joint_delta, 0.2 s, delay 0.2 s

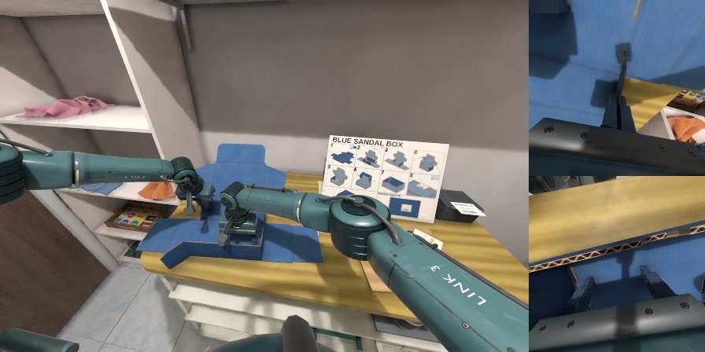R joints 78 -19 -105 47 88 -74 63, 460 148 15, 1 0 -100, -8 100 0, 80. L joints 100 51 -122 93 -102 53 -126, 548 305 77, 33 4 -94, -9 100 1, 3. Torso joints 396. Base. Head 9 35. Camera 115 13 541, 81 13 -58, 15 -99 0

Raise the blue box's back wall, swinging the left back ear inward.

R489494494484496508498501 L495549483596443501556501 T499 B500500500
